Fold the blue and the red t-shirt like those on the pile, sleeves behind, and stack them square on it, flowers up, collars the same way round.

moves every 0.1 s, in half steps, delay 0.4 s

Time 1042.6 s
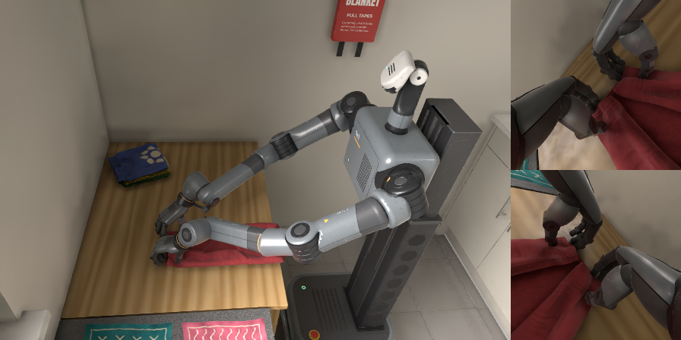C540 R443781489500600500412500452034t517521623i526572625m506572624r485572621e539717548 L444781463500600500597500474033t517478624i526428625m506429625r485428621e545703423

R502512504t501505500i499493499r500496500 L501508497t501495500i499507500m500506500r500505500
R502512505t501505500i499493499m500495500r500496500 L503508497t500494499i499508499m500506499r500505500
R504512505t501505500i499494500m500495500r500496500 L504508498t500494499i499508499m500506499r500505500
Rt500505500i500495500m500495500r500496500 Lt500494500i499507500m500506500r500505500
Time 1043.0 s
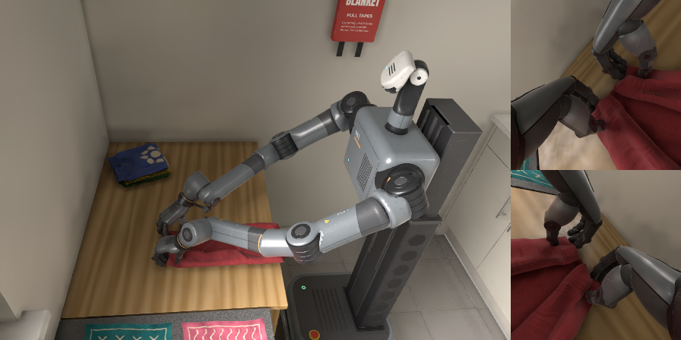C540 R444781489500600500412500452025t516524624i525565625m506567624r486567621e539718548 L445781463500600500597500474022t516474624i525436625m506436625r486434621e546703422

R502512504t500505500i500495500m500495500r500495500 L501508497i499506500m500505500r500505500
R502512504t501506500i499494500m500495500r500495500 L503508497t501497500i499507498m500505500r500505500
R502512505t501507500i499494500m500495500r500495500 L503510497t501500499m500506499r500505500
R504512505t501502500i499493499m500494500r500495500 L503510497m500506499r500505500
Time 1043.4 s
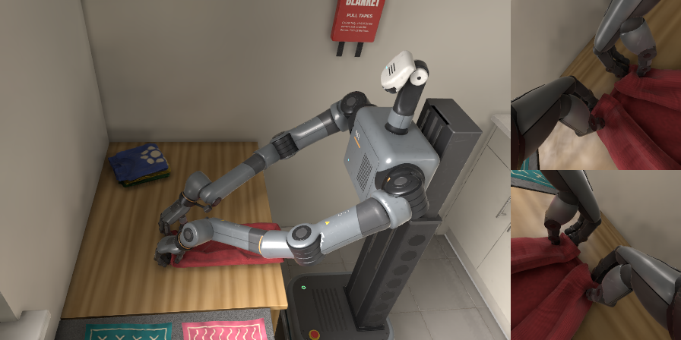C540 R445781490500600500412500452015t516528624i524558625m506561625r486562621e540718550 L446781463500600500597500474010t516470623i524445625m506443624r486440621e546703421

Rm500494499r500495500 Lt500497499i500502499m500501499r501507500
R502512505m500494499r500495500 L504508498500500500500t501485496i499508497m500502498
Rm500493499r500495500 Lt503473491i499515494m500505496
Rr500495500 L501508497t504466485i498520490m500509495
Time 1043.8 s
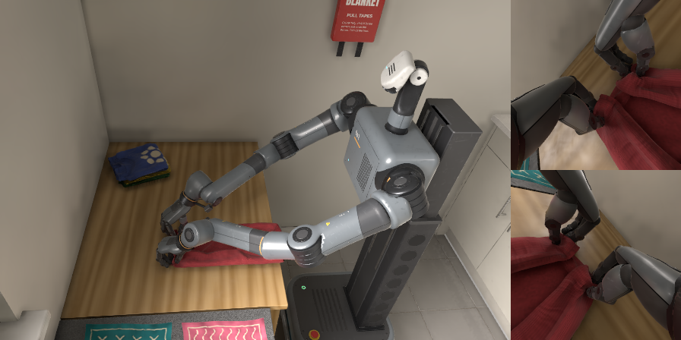C540 R445781490500600500412500452007t516531624i524553626m506557625r487557621e540719551 L446781463500600500597500474004t517469624i524449625m506448625r487446621e547703420

R502512504t501510498i500494498m500497498
Rt502523493i499487495m500494496 Lt505468485
Rt504534486i498480491m500491494 Li498521490
Rt505536484i498479490m500489494r500499500 Lt505468485m500510495
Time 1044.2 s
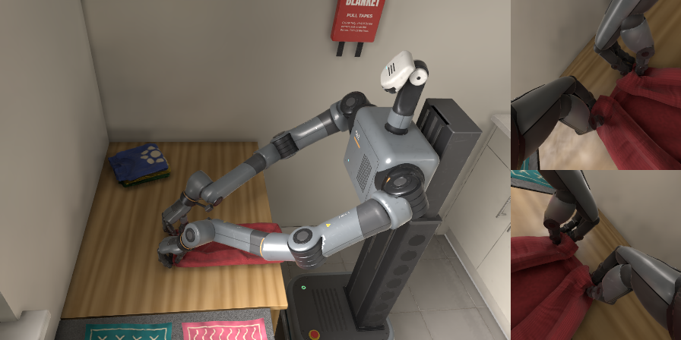C540 R445781490499600500412499452004t517531624i524551625m506552626r487551621e541719551 L447781463500600500596500474000t516465623i524449625m506449624r487452621e547703419

hold
Ri498478489m500488494 Li498522490
Rt505536483 Lt505467485
R502504504 L501502497500500500500
R503496503501500502500 L504494498499500503500m500511495
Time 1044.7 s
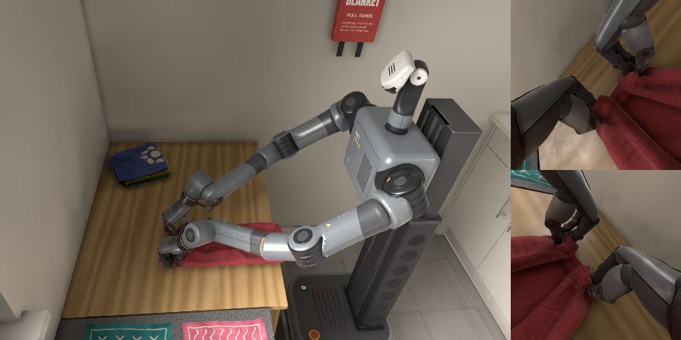C540 R446781490500600500412499452001t516533624i524550625m506552625r487548621e541719552 L447781463500600500596500474000t516465623i524449625m506449624r487452621e547704419

R508486503500500504500t505535484 L508482499500500504500e505488472
R512472503501500506500 L513470499500500504500t505466484i498522489
R517462503499500507500 L517460499499500507500
R518458505499500507500 L521456502500500509500
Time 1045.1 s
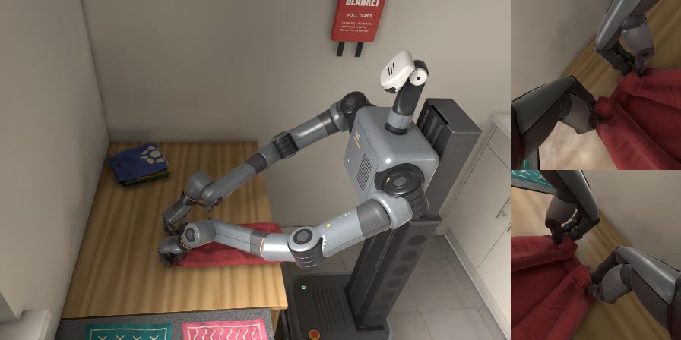C540 R446781490499600500412499452001t517534624i524550625m506552625r487547621e541720552 L447781463500600500596500474000t516465623i524449625m506449624r487452621e547703418

R520460504499500507500e511504534 L521458502499500507500
R521460503499500507500e511504534 L521462502499500507500m500512494
R526462504499500507500e514506531 L523462503499500507500
R528462505501500508500 L528460503499500507500
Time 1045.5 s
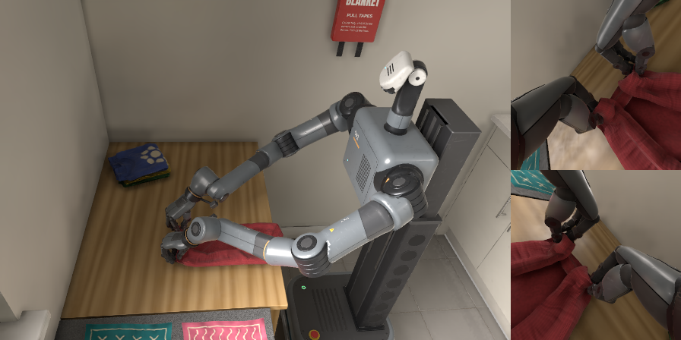C540 R449774491495600499412495452000t517534624i524551625m506552625r487547621e543722558 L450774463495600499596505474000t516464623i524449625m506449625r487452621e549701411

R528462505501500508500 L530462504499500507500
R528466505499500507500 L532466503501500506500
R530468504499500507500 L530468504501500506500
R533470505499500507500 L533472505499502507500
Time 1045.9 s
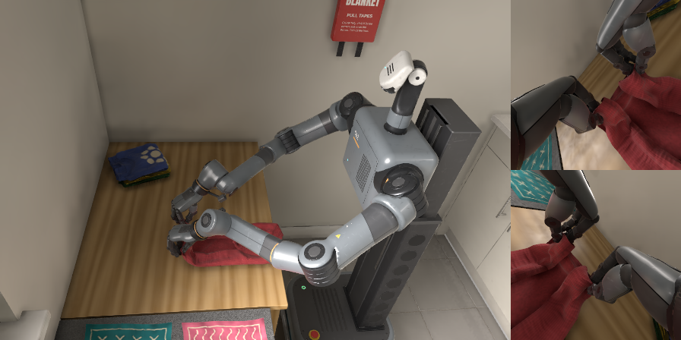C540 R454766491489599498413489452000t517534624i524551625m506552626r487547621e546723565 L454765463489599498596511474000t515464623i524449625m506449625r487452621e553699403

R537472505499500507500 L537474505499502507500
R539474504501500506500 L537474505499500507500
R535480504501500506500 L537478503499500507500
R530484504500500504500 L532484503498500505500
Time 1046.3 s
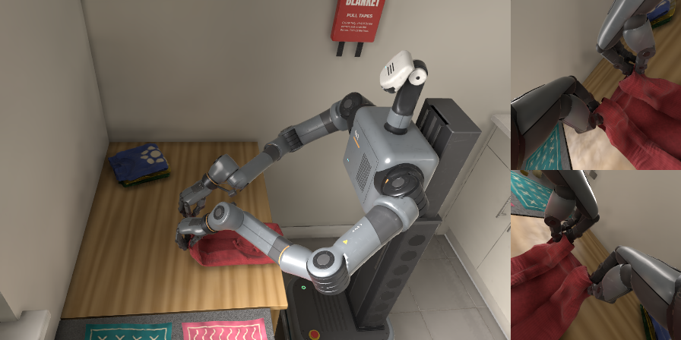C540 R460758492483598498414484452000t517534624i524551625m506552626r487547621e550725571 L461757464483599498595516474000t515464623i524449625m506449626r487452621e557698397

R525488502500500504500 L523488503499500503500
R519492502 L516492501501500502500
L510496502
hold
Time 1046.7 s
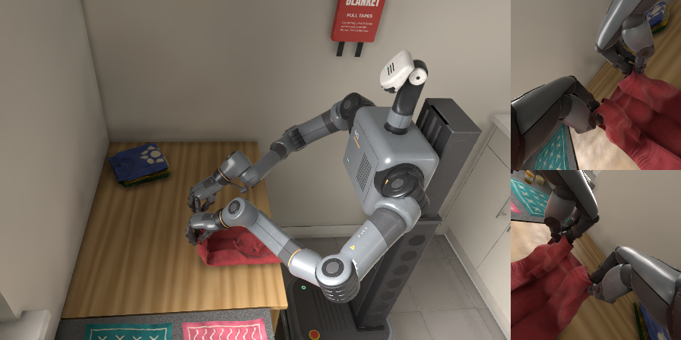C540 R468753493478597497415479453000t517534624i524551625m506552626r487547621e555727575 L469752465477597497594521473000t515464623i524449625m506449626r487452621e562698392

hold
hold
hold
hold
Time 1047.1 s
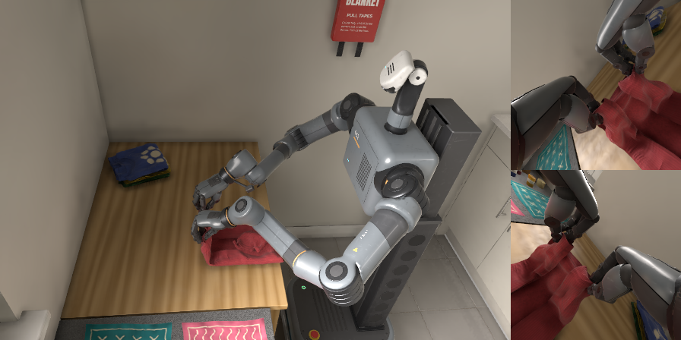C540 R471751494476597497415477453000t517535624i524551625m506552626r487547621e557729577 L472751466476597498594523473000t515464623i524449625m506449626r487452621e564698390

L501500497
hold
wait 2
B496500500
B484500500
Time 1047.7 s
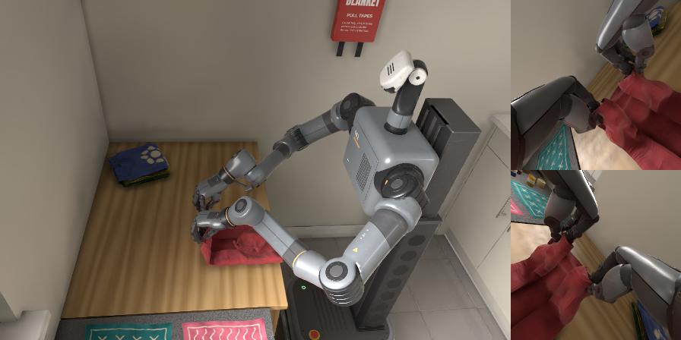C540 R471751494476597497415478453000t517535624i524551625m506552626r487547621e557729577 L472751465476597497594522473000t515464623i524449625m506449626r487452621e564698390

B468500500
B456500500
B449500500
R507494501 B449500500
B457500500
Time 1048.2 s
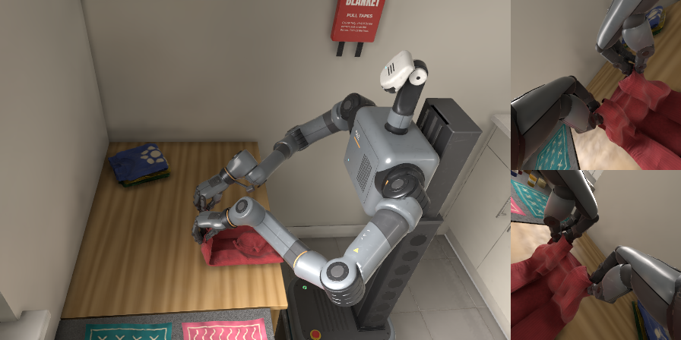C540 R473752494477597497415478453000t517535624i524551625m506552626r487547621e560728578 L474752465477597498594522473000t515464623i524449625m506449626r487452621e567698390

B470500500
B486500500
hold
hold
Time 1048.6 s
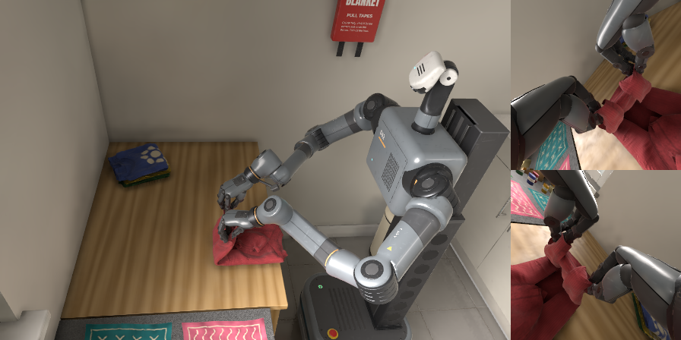C540 R495751496476597497415477453000t517535624i524551625m506552626r487547621e580729580 L496750468476597497594523473000t515464623i524449625m506449626r487452621e587698392

hold
hold
hold
hold
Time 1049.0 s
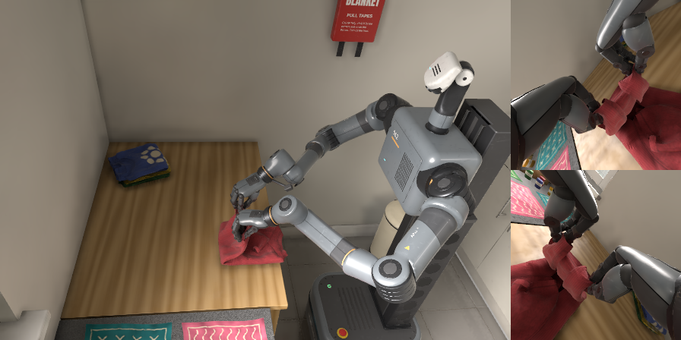C540 R503751497476597497415477453000t517535624i524551625m506552626r487547621e589729581 L504750469476597497594523473000t515464623i524449625m506449626r487452621e595698393

hold
hold
hold
hold
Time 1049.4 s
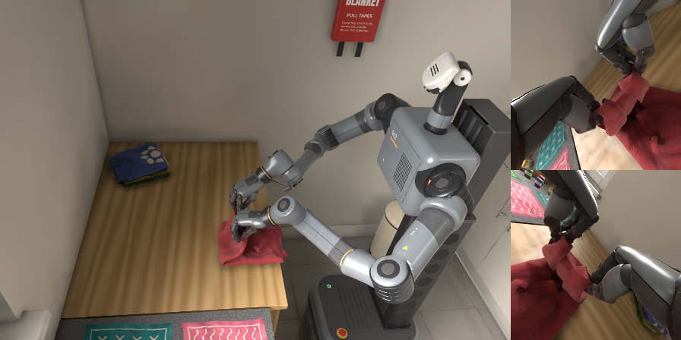C540 R502751497476597497415478453000t517535624i524551625m506552626r487547621e588728581 L503751469476597497594522473000t515464623i524449625m506449626r487452621e595698393

hold
R507502501501500502500 L507502501501500502500
R516502501500500504500 L516502501500500504500
R526506504499500507500 L526504504499500507500
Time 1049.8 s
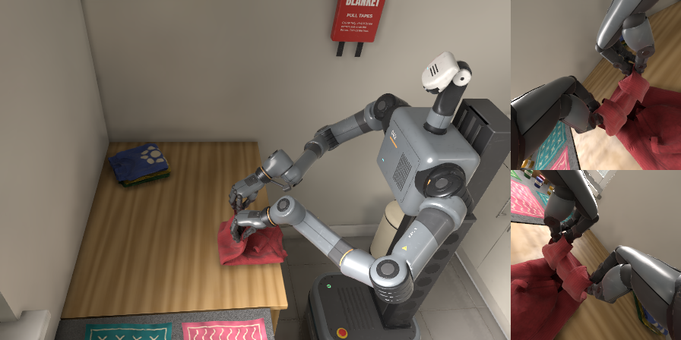C540 R502751497476597497415478453000t517535624i524551625m506552626r487547621e588729581 L503751469476597498594522473000t515464623i524449625m506449626r487452621e595698393

R533508505500500509500 L533506505498500510500
R540512506500500509500 L540512506498500510500
R543516507499500512500 L543516507499500512500
R540520506499500512500 L544518504499500512500
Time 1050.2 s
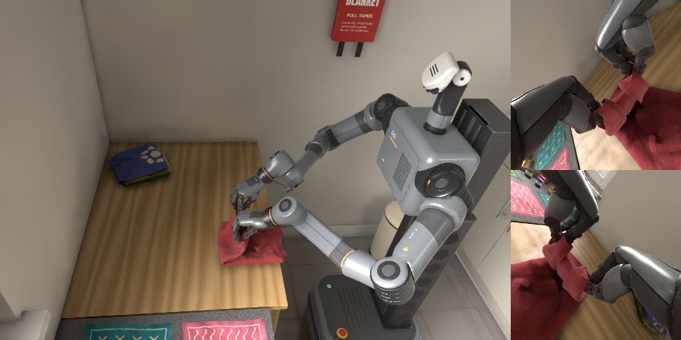C540 R504752497475597497415476453000t517535624i524551625m506552626r487547621e590729582 L505751469475597498593524473000t515464623i524449625m506449626r487452621e596699392

R540522506499500512500 L542520505499500512500
R542524505500500513500 L540524506499500512500e526522495
R540528506500500513500 L539528504500500513500e527524497
R537532505499500512500 L537530503500500513500e530526498
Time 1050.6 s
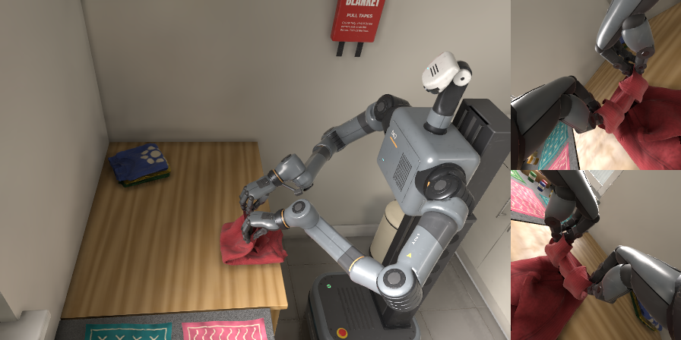C540 R512754498467594496417470453000t517535624i524551625m506552626r487547621e598733585 L513754470467594496591531473000t515464623i524449625m506449626r487452621e602704390

R535534504499500512500 L535534504497500512500
R533534505500500513500 L533534505497500512500
R531536506500500513500e552510503 L533536505500500513500
R528538505500500513500e550508499 L530536504500500513500
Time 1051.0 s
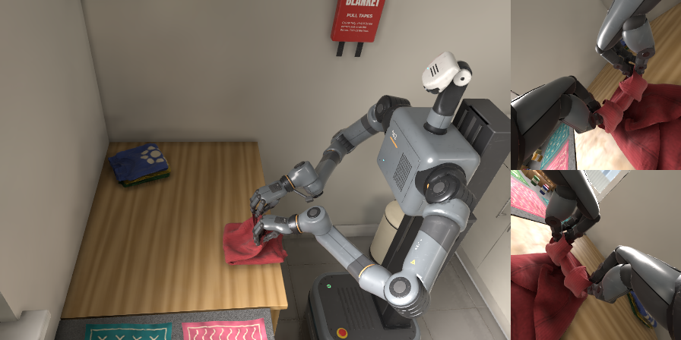C540 R520759500458591495421461453000t517535624i524551625m506552626r487547621e609737588 L521758471458591495588539473000t515464623i524449625m506449626r487452621e608709389

R526540504498500514500e550510495 L526538504500500513500i498523489
R521538503499500512500 L521536503499500512500
R519532502500500509500 L519532502498500510500
R514524502499500507500 L513524500499500507500
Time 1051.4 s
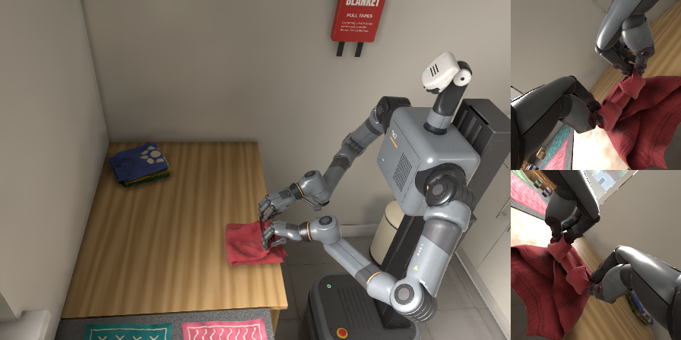C540 R527766500450586494425453454000t517535624i524551625m506552626r487547621e621740588 L528766472450586494584547472000t515463623i524449625m506449626r487452621e614716390

R510518502498500505500 L509518500500500504500
L504510500
R501504502501500502500
hold
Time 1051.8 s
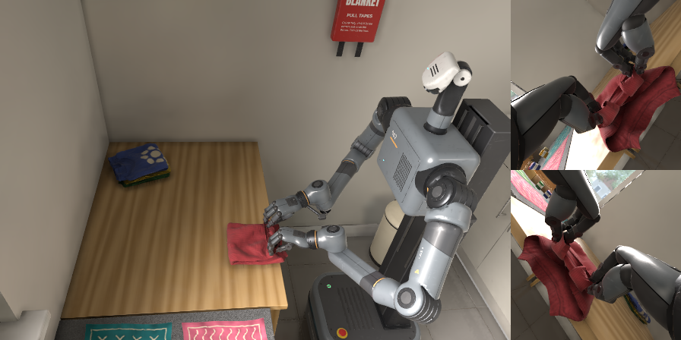C540 R532774501442582493429446454000t517535624i524551625m506552626r487547621e631742587 L533773473442581493579554472000t515463623i524449625m506449626r487452621e619721392

hold
hold
hold
hold
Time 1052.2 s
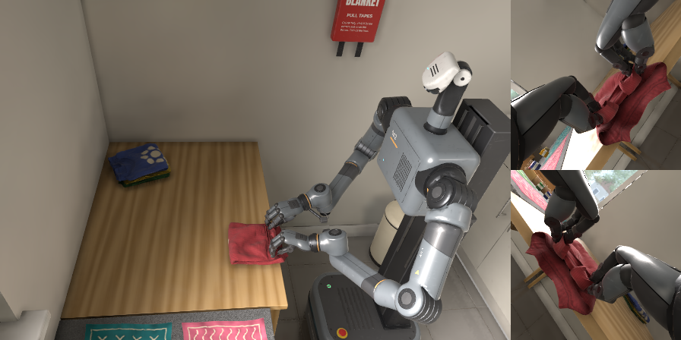C540 R533776501440580493431444454000t517535624i524551625m506552626r487547621e633742586 L534776473440580493578556472000t515463623i524449625m506449626r487452621e620722393

L497498499
hold
hold
hold
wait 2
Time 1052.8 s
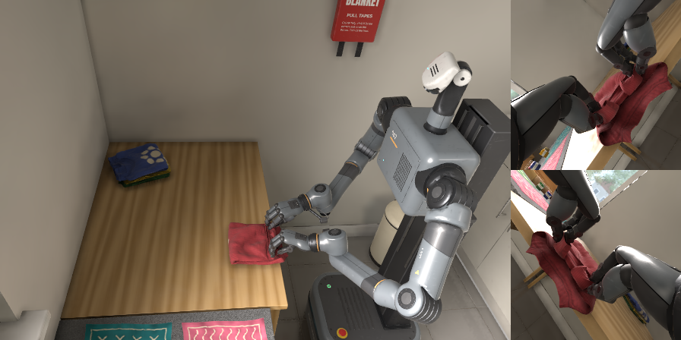C540 R533776501440580493431444454000t517535624i524551625m506552626r487547621e633742586 L534776473440580493578556472000t515463623i524449625m506449626r487452621e620722393

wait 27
R500502500500498500500 L504504500501498502500
R500504500501496502500 L507506501499496503500
R501506502501496502500 L507506501499496503500
R502506504499496503500 L505504502501496502500
R501504502
R500502500500498500500
R500502500
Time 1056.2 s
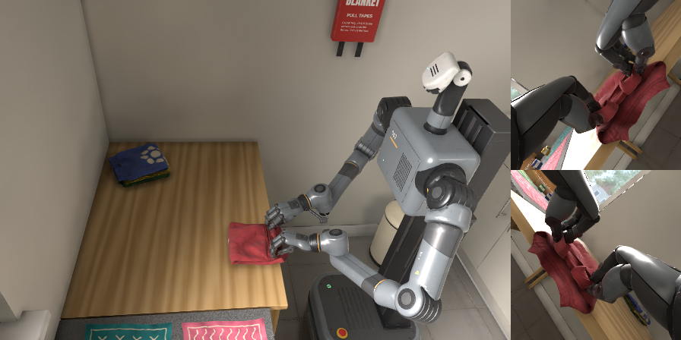C540 R533777501440579492432444453000t517535624i524551625m506552626r487547621e633742586 L535776473440579491578557473000t515463623i524449625m506449626r487452621e620723393

hold
hold
hold
R500500500
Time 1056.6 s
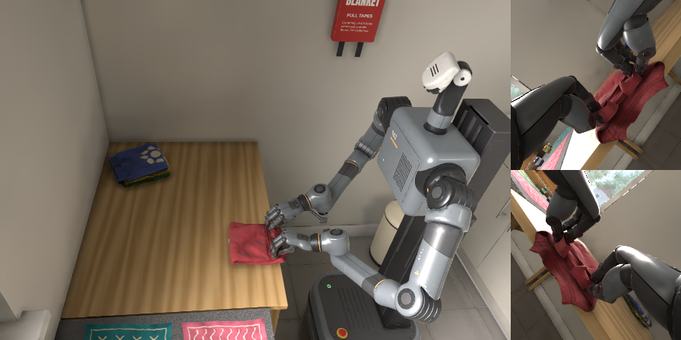C540 R533778501439579491433443452000t517535624i524551625m506552626r487547621e634742587 L535777473439579491578557474000t515463623i524449625m506449626r487452621e621724394

hold
Rt504533485i498478490m500489494r500501500 Lt506469486i498521490m500511494r500499500
R500498500500500496500t502519493i499493497m500499497r499509501 L500498500500500496500t504482493i499508496m500501497r499492501
R498496501502502490500t500497499i501511500m500515500r498520501 L499498498500500491500t502504499i501489500m500490498r499483501
R498494501502502486500t500485500i502520500m500519499r498524500 L497496499502502486500t502516501i502478500m500479499r498474502
R497492499502500481500t500481500i502520499m500516499r499516500 L497494499502502481500t502520501m500480500r498481500e487482491
R497492499503500477500i502517498m500512499r499509499 L498490501503500477500i502484499m500485500r499490499
R499492498504502474500t500494500i501507499m500505500r500504499 L496492500503500472500t500507500i501494499m500495500r500497498
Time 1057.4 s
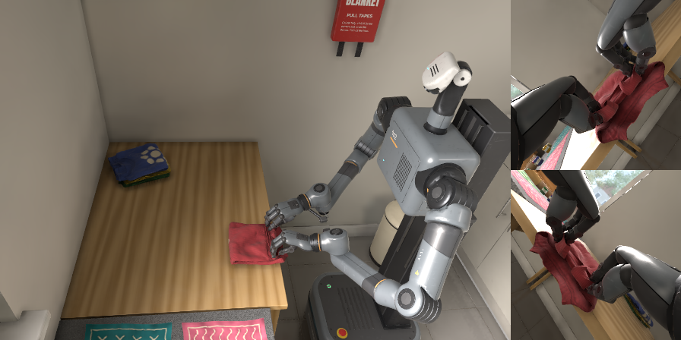C540 R533777501441580491432445452001t517536623i524553626m506554625r487552621e633742587 L535777473441580491579555475000t515463623i524448625m506447625r487448622e621724394

R499492498504502474500t500499500i500501500 L496492500503502472500t500501500i500498500
R497492497503500472500 L497492499504502474500
R497492499503500472500 L497492499504502474500i500501500
R499492498504502474500 L496494500504502474500
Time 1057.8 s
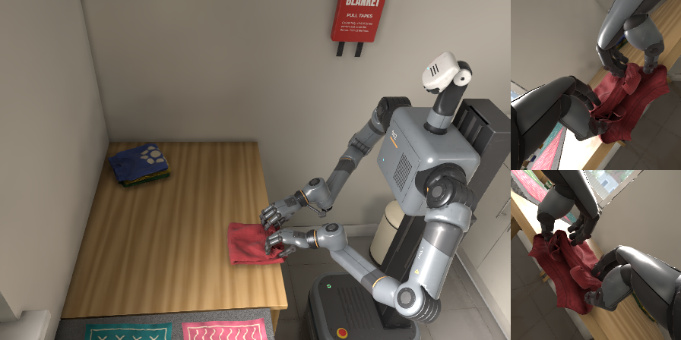C540 R533776501454588493424457451038t517519623i526574624m506573624r485572621e627740590 L535776473454589493587543475038t517480623i526427625m506426624r485427622e619721392

R499494498504502474500 L496494500504500474500
R497494499503502472500 L497496499503500472500e468470497
R496494500503502472500 L497496499503502472500
R497496499504500474500 L496496500502502475500
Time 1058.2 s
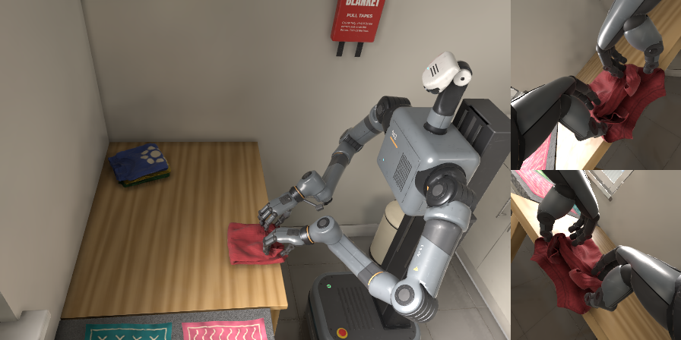C540 R533775501473596496417474451038t517519623i526574625m506574625r485574621e617737591 L535774473473596497593526475038t517480623i526426625m506426625r485426621e615716390

R497496499503500477500 L496496502503500477500
R499496498502500479500 L498498501502500479500
R499498498502500486500 L500498500502502486500
R498498501500502491500 L499498498502500490500
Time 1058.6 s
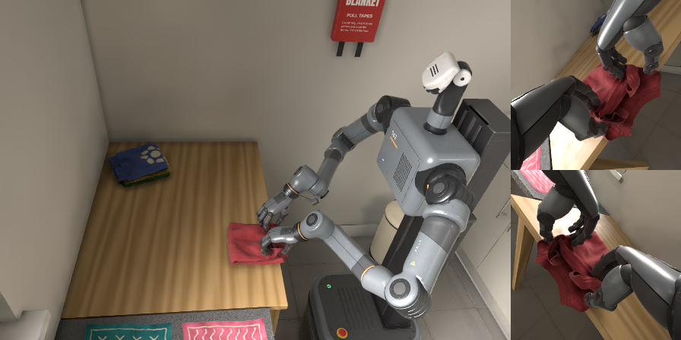C540 R533774501493600499413493452038t517519623i526574625m506574625r485574621e609736590 L535774473492600499596507474038t517480623i526427624m506426625r485426621e608710390

hold
R500500500
hold
hold
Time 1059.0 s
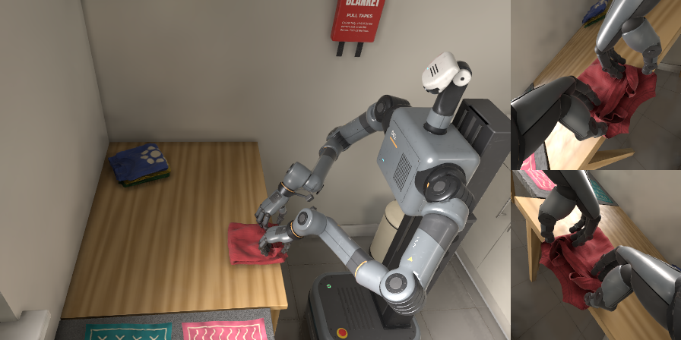C540 R534774501506600501413506452038t517519623i526574625m506574625r485574621e603734588 L535773473506600501596495473038t517480623i526427624m506426625r485426621e604706390

hold
R502504499502500495500 L503504501500500496500
R506508499502500490500 L506508504500500491500
R513510499501500488500 L511510504501500488500
R520510500501500488500 L520510504501500488500
R529508502 L528508505
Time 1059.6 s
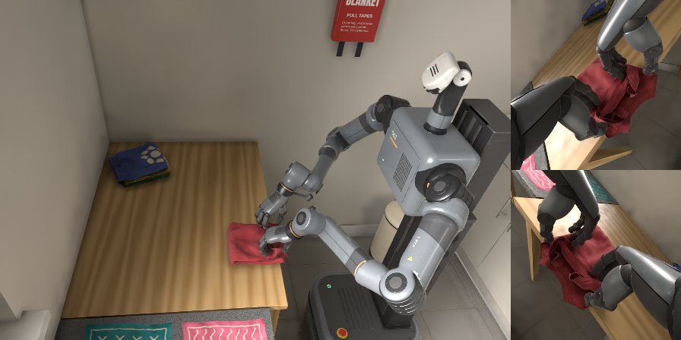C540 R534774501507600500412506452038t517519623i526574625m506574625r485574621e603734588 L535773473507600501596494474038t517480623i526427624m506426625r485426621e604706390

R537504503 L536506506
R539504504 L537504505
R538504502 L537502505e512498492
R537504503 L539504504
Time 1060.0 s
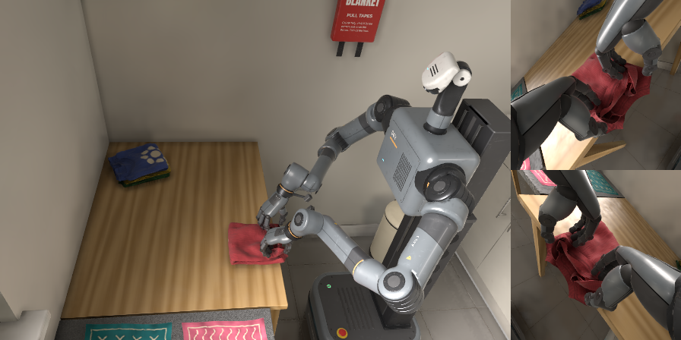C540 R536776501515599502413514452038t517519623i526574625m506574625r485574621e602734587 L537775474515599502596486474038t517480623i526427624m506426625r485426621e603706391

R537504503m500499500 L537504503
R537504505501500502500 L537502505
R536500506500500504500 L537500505500500504500
R535500504499498507500e524498518 L535500504499500507500
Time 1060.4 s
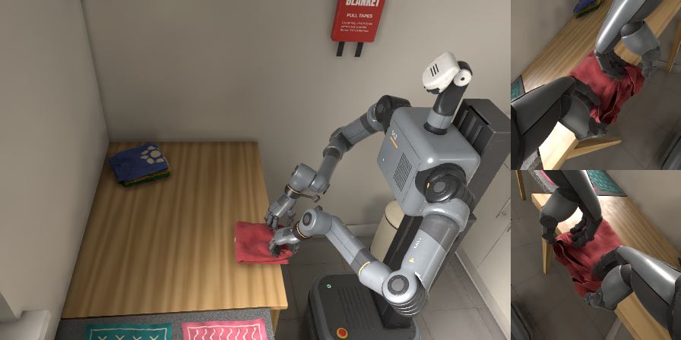C540 R545777502515599502413514452038t517519623i526574625m506574625r485574621e607735589 L545776475515599502595486474038t517480623i526427624m506426625r485426621e606707389

R532498503499498507500e521496517 L530498504499500507500
R521496503498500505500m500501500 L521496502499500507500
R515498500500500504500 L516496501
R508498499
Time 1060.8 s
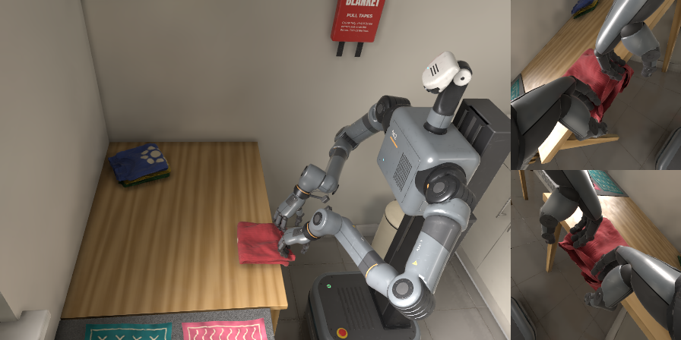C540 R552778503514599502413513453038t517519623i526574625m506573625r485574621e613735592 L553777476514599502596487474038t517480623i526427624m506426625r485426621e610708388

hold
L500502500500500500500
hold
hold
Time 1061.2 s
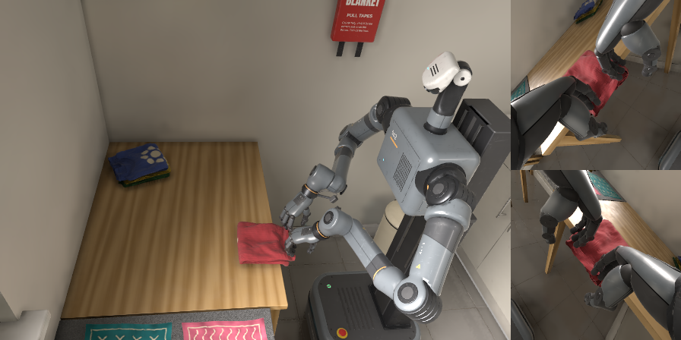C540 R558777503509600501413508452038t517519623i526574625m506574625r485574621e617735595 L558776476509600501596492474038t517480623i526427624m506426625r485426621e613710387

hold
hold
hold
hold
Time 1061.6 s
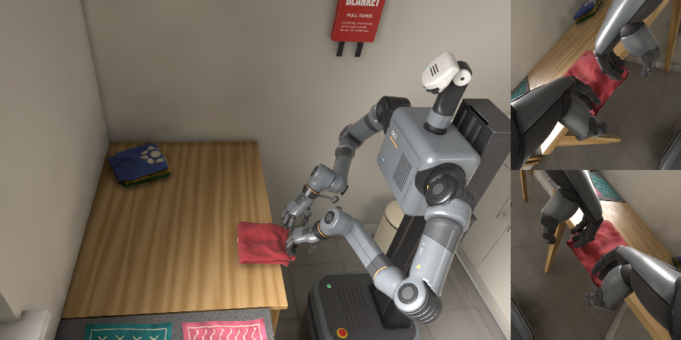C540 R558777503509600501413508452038t517519623i526574625m506574625r485574621e617735595 L559776476509600501596492474038t517480623i526427624m506426625r485426621e614710387

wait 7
R503498501500500504500t500496500i500505500m500504500r500505500 L503498501500500504500t499504500i500495500m500496500r500496500
R507496501498502510500t500490500i501510500m500510500r499510500 L507496501500500509500t499510500i501490500m500490500r499490500
R512496503498502514500t500485500i501515500m500515500r499515500 L513494500499500516500t500515500i501485500m500485500r499486500
R516494501498500519500t500483500i502516500m500517500r499516500 L515492500498500521500t500517500i502483500m500483500r499484500
R518494501498500525500 L518494501497498523500i501488500r499488500
R518496501497502528500 L518496501496498526500t500507500
R519498502497502528500r500502500 L516498501497498528500e525516502
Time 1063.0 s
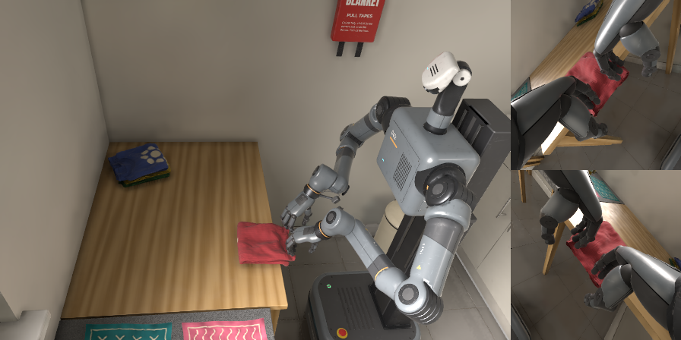C540 R558777503505600500412505452046t517516623i526578625m506578625r485578621e619735595 L559776477506600501596495474045t517484623i526422624m506422625r485422621e615710386

R516500501497502528500 L514498502497498528500
R513502500497502528500 L514500502497500528500
R512504501497500528500e536494508 L513504500497500528500
R512506501497500528500e534494507 L511508500498498529500
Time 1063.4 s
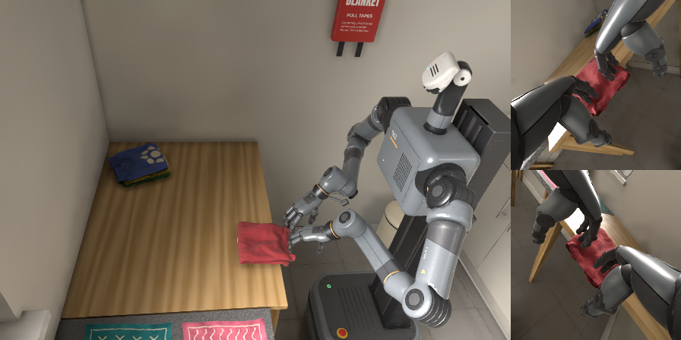C540 R561775504488599498412489453078t517500623i528593625m506594625r483594621e628735598 L562775477488599499596511475078t517500624i528406625m506406625r483406621e621714386

R511510504497502528500e534496502 L510510502498498529500
R511514504497502528500e531496501 L510512502497500528500
R510514502497500528500e522496501 L510512502497500528500
R507514501495500528500e511498500 L507514501497498528500
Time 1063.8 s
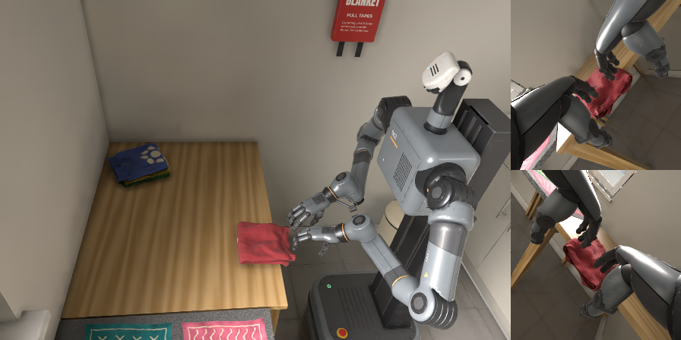C540 R564775504467594496416469455079t517499623i528594625m506595625r483594621e637734599 L565774477468595496592530475079t517501624i528406625m506405625r483405621e626717387

R504516500496500530500 L504516500497498528500
R503516501497500528500 L504516500497500528500
R500516500497502528500 L503516501498500529500
R498516501495502528500 L500516500497498528500
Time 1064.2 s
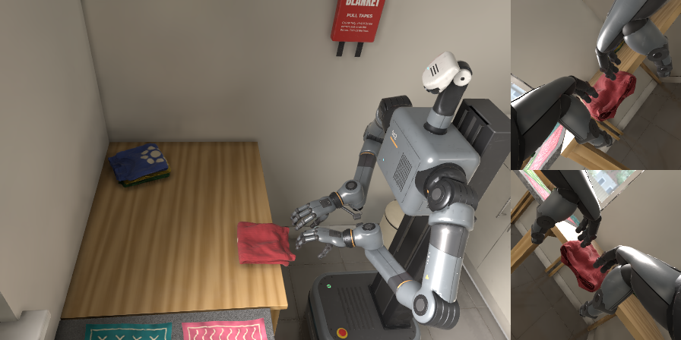C540 R565777504449586494424452456079t517499623i528594625m506595625r483594621e644733599 L566777477448585494583549475079t517501624i528406625m506405625r483405621e630722389

R497518499495500527500 L497518499499498527500
R496516500496500524500 L496518500498500525500e488516523
R496514500497500521500 L496516500498500521500
R496512500499500516500 L496512500499500516500
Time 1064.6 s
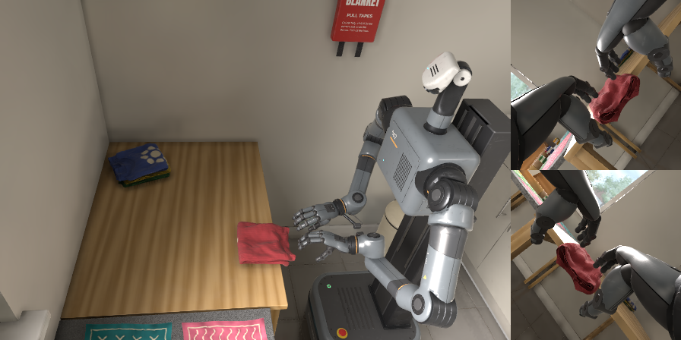C540 R566780504431572493436435458079t517499623i528594625m506595625r483594621e643734599 L567779477431572492571566474079t517501624i528406625m506405625r483405621e631726393

R497508499499500512500 L497508499499500512500
R499504498 L497504499
hold
hold
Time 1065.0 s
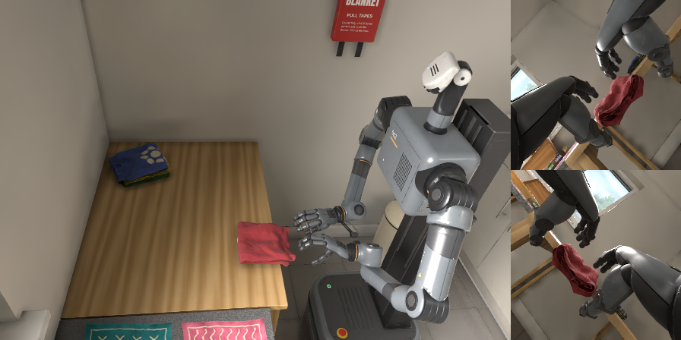C540 R565783504419557490450423461079t517499623i528594625m506595625r483594621e638736596 L566783477419557491558577474079t517501624i528406625m506405625r483405621e630730398

L500500500
hold
hold
R494502501t500495500i500505500m500505500r500505500 L496502500t500505500i500495500m500495500r500495500
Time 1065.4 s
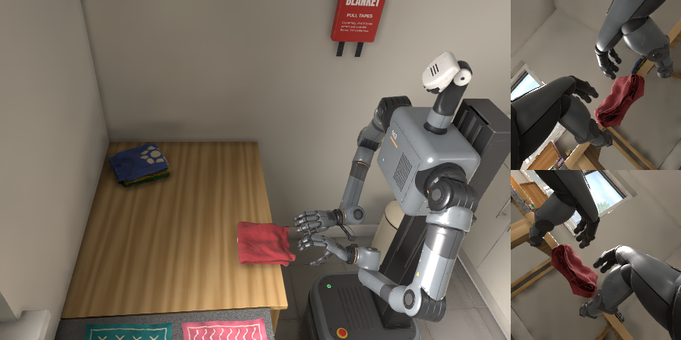C540 R564784504416553490454420462079t517499623i528594625m506595625r483594621e637737595 L565784477416553490554580473079t517501624i528406625m506405625r483405621e629731399

R489504500501502502500t500494500i501507500m500506500r499507500 L490504502501500502500t500506500i501494500m500494500r499494500
R483504501500502504500 L484504503500500504500
R479504498500500504500i500502500 L478504501500500504500
R475508498500500504500 L472506502500500504500t500501500
R471508498498500505500 L470508502499500507500
R469506499499500507500 L470506502499500507500
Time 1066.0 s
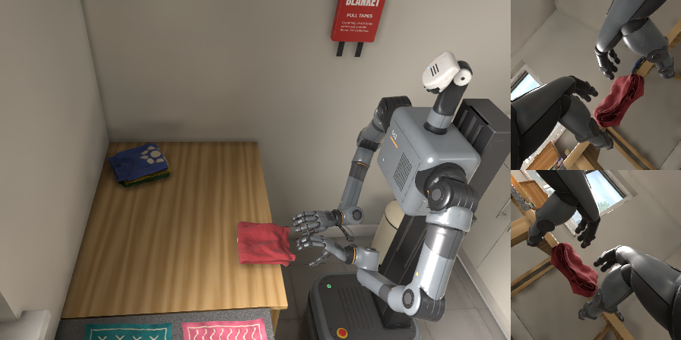C540 R563785504415552490454419462089t516494623i528600625m506600625r483600621e636737594 L564784477415552490553581473089t517506624i528400625m506401625r483401621e629732400

R469504499501500506500 L470504501500500504500
R468502497500500504500 L469504499500500504500
R470502496500500504500 L469504499500500504500
R470502496500500504500 L469502499500500504500
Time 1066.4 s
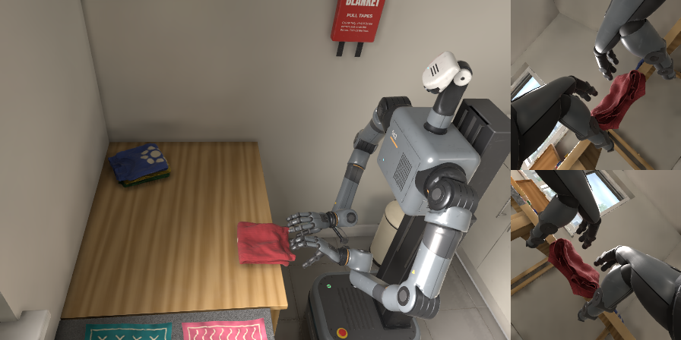C540 R557786503413549490458417463091t516493623i529601625m506601625r483601621e632739592 L557785478413548490549583473092t516508623i529400625m506400625r483400621e627733402

R468502497499500503500 L469502499500500504500
R468502497499500503500 L470502496
R471502498500500504500 L470500496499500503500
R472500497500500504500 L472500495500500504500
